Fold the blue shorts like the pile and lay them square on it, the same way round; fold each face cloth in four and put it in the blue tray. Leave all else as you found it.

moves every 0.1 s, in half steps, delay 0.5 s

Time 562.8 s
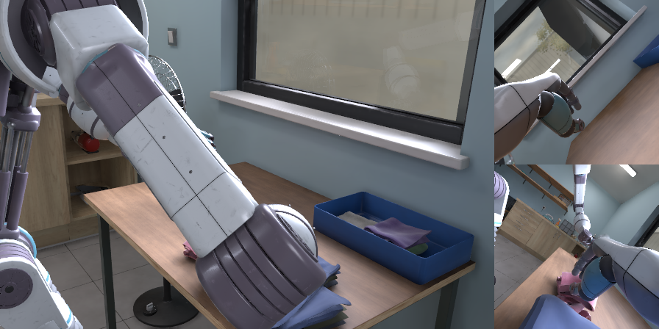C518 R483635515468580550448441562017t521539653i529576655m506577654e511569369 L473618633555566551432571481023t521464653i530420655m506420654e334538634

R495508503497502486500
R492508502497502486500
R493508504495504487500e521484509
R494508506497504486500
R495506507498504488500
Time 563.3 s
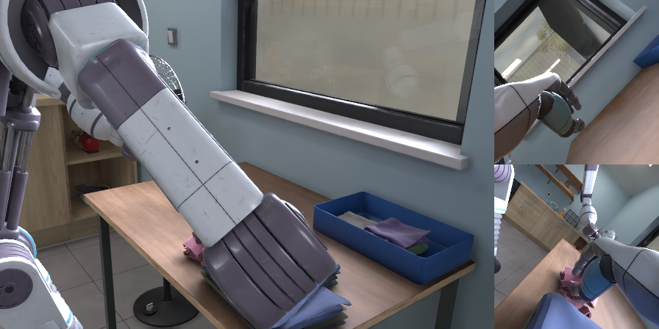C518 R483637515481586548444450566019t521538653i529577655m506577654e513566368 L473618633555566551432571481023t521464653i530420655m506420654e334538634

R494506506499502489500
R496504505498502492500
R498502504499502494500
R499500503
hold
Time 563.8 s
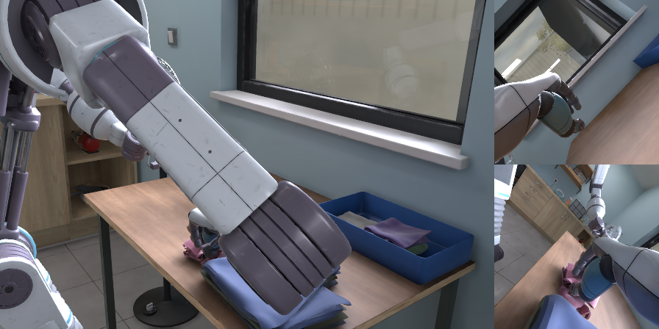C518 R482640516493589545440460569019t521538653i529577655m506577654e517563370 L473618633555566551432571481023t521464653i530420655m506420654e334538634

hold
R500498500t500503500i500496500m500497500
R502494499t500504500i500495500m500496500
Ri500495500m500495500
Rt500503500i500494500m500495500
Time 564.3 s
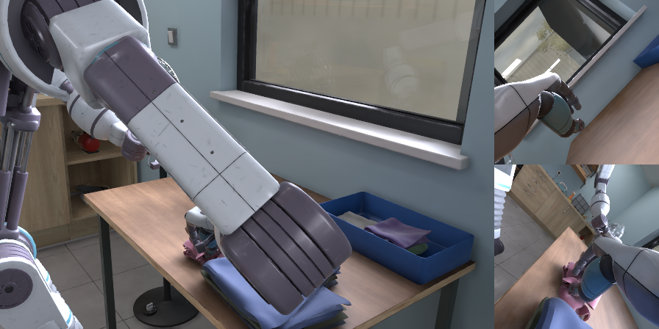C518 R481640517499590544439464571019t521538653i529577655m506577654e517563371 L473618633555566551432571481023t521464653i530420655m506420654e334538634

Rt500503500i500494500m500495500
Rt500503500i500494500m500495500
Rt500504500i500494500m500495500
Rt500504500i500493499m500495500
Rt500505500m500495500
Rt500502500m500494500
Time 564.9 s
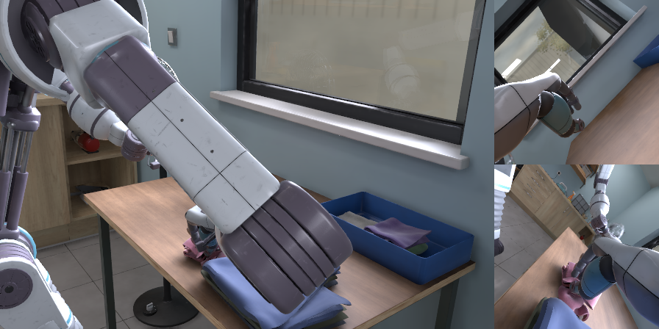C518 R481640517499590544439464571008t522543653i529570655m506571654e518563371 L473618633555566551432571481023t521464653i530420655m506420654e334538634

Rt500506498i500494498m500498499
Rt501511497i500491497m500498498
Rt501512497m500498498
hold
hold
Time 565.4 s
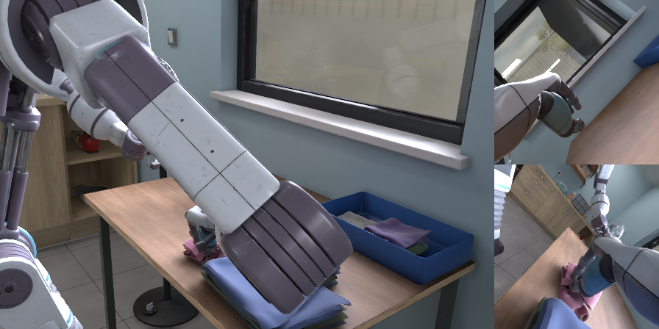C518 R481640517499590544439464571001t521544654i530565655m506564655e518563371 L473618633555566551432571481023t521464653i530420655m506420654e334538634

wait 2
R499490503498500501500t501514495i499489496m500497498 L500498500t500503500i500497500m500497500
R499476507497498502500t501516495m500496498 L499494498t500506500i500493500m500493500
R502464512495498503500 L499490498499502498500t500508500i500492500m500492500
R502458515496498505500i499489496 L497488499i500494500m500494500
R504450519494498506500 L497488499499504498500
R506444522492498507500 L499486498
R507442524492500507500 L500486500499504498500
